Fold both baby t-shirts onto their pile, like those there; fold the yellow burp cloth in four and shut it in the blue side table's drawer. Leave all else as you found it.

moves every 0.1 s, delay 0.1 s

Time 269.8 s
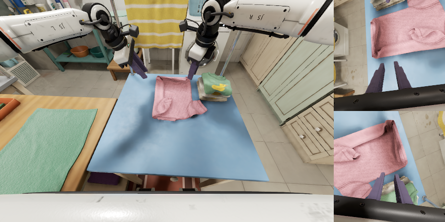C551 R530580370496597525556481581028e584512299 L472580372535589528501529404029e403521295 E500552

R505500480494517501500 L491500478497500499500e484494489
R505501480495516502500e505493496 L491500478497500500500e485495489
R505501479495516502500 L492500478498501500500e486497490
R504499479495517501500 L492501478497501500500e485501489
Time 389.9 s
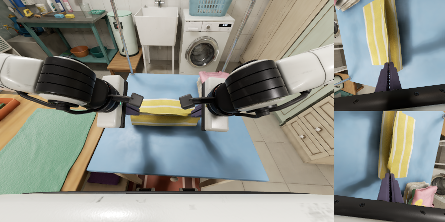C551 R526586315491588546506455589002e602499284 L470586316512588545500546411003e388510281 E500552

R500517490497500500500e497507506 L500517491497501500500
R500517492497500500500 L500517492497501500500
R500517493497500500500 L500517493497500500500
R499517493497500500500 L500517493497500500500
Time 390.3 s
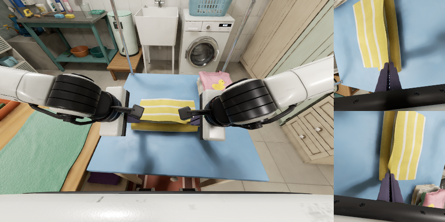C551 R526593310492590542506458591002e601503287 L470593313512590541499542409003e388514282 E500552

R499517493496499500500 L500517493497500500500e504505504
R500515494 L499516493497500500500
R500509496498500501500 L499509496
L500503499499500500500
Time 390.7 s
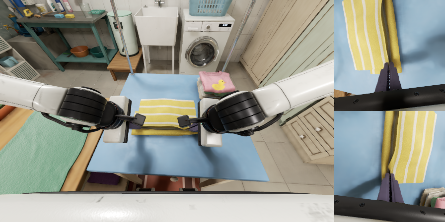C551 R526600308491592538505462592002e600507290 L469600310512592538499538408003e389516284 E500552

hold
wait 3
L500499500
R500494500499500500500 L500493499498500500500
R500487499497500500500 L500487499497500500500
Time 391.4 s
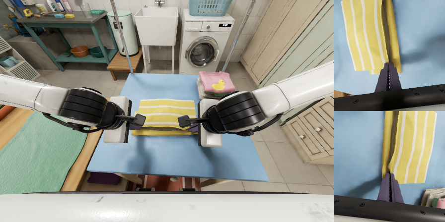C551 R526600308491592538506463593002e600508290 L469600310512592537499538407003e389517284 E500552

R500484498497500500500 L500484499497500500500
R500485498497500500500 L500485498497501501500
R500486498497500500500 L500486497497500501500
R500489496496500500500e501491494 L500489496497500500500
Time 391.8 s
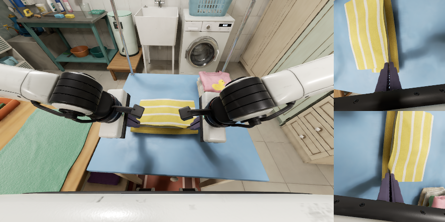C551 R526594307491594534506467594002e602504287 L470594309512594533498534406003e389513282 E500552

R500493494496500500500 L500493495496500500500
R499497492496499500500 L499497492495500500500
R500500491496499500500 L500500490495501500500
R500503489495500500500 L500502489495501500500
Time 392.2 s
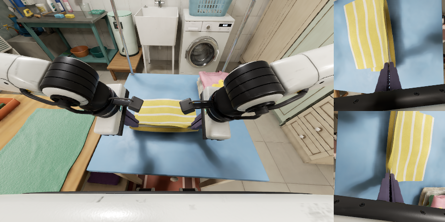C551 R525590304490595528505472596002e603502285 L469591306512595528498528404003e388511281 E500552

R500504488495500500500 L499504488495500501500
R499505489495500500500 L499505488496500501500
R499506489496500500500 L500506489496500500500
R499507489497500500500 L499508490496500500500e501501501
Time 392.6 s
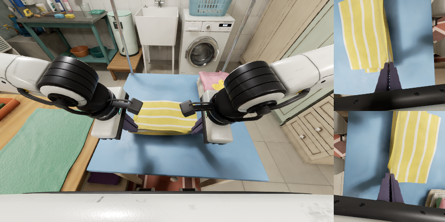C551 R525592299491597522505479598002e603503286 L469592301511597521498522402003e388512281 E500552

R500508490497500500500 L499509490497500500500e501501501
R500509490496499500500 L500508490497500500500e502504502
R500509490496499500500 L500509490497500500500e501505502
R499509491497500500500 L499509491497501500500e501503501
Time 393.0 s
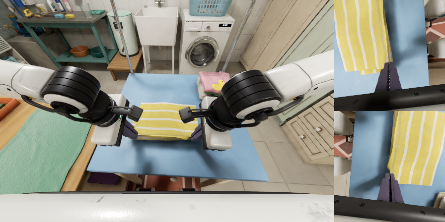C551 R525596295490598517505484599002e602504287 L469596297511598516498517401003e388513282 E500552

R499509492 L499508492
R500508494499500501500 L500508494498500500500
R500508495498500501500 L500509495
R500508495 L500508496499500500500
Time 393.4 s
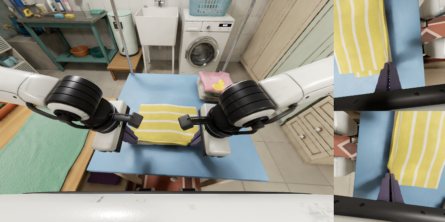C551 R525599291490599514505486599002e602506288 L469600293511599513497513401003e389515283 E500552

R500505497 L500505497499500500500
hold
hold
hold
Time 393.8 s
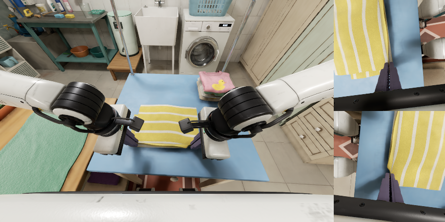C551 R525602290490599513505488599002e601508289 L469602292511599512497512401003e389516283 E500552

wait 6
R500500500499500499510 L500500500499500500510
R500502500497500499506 L500501500497500501506
R500502500495500498511 L500501499495500502511
R500500499494500498500 L500500499495501503500
R499499499495500498508 L500500499495501503518
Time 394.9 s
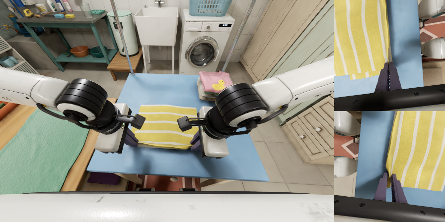C551 R525602290492599508505492600012e601508290 L469602292510599508497508400003e390516284 E500552

R500499499497500499500 L500500499
R500499498499500500506 L500499498499499500514
hold
R500499498 L499499498500500500500
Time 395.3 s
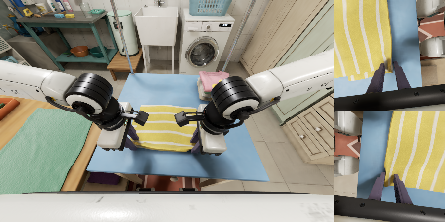C551 R525602289493600503504497600026e600508290 L469602291507600503496503400027e391516285 E500552

R500497498 L499497498
R500494498e499492497 L500494497
R500488500e502490495 L501488500
R500482503 L500482503
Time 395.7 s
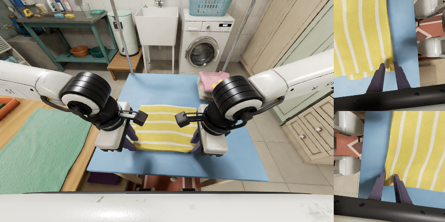C551 R525600289493600504505497600026e600506289 L469600290507600503496504400027e391515285 E500552

R500480504 L500480504
R500481506 L500481506
R501486515 L500486515
R501492524500499500503 L501492524500500500503
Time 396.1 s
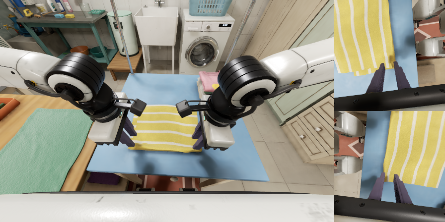C551 R525592290493600504504497600026e602503287 L469592292507600503497504400027e390511283 E500552

R501495527 L502495528e506497504
R502495528500500500504 L502495528500500500504
R501495528 L501495528
R501495527 L501495528
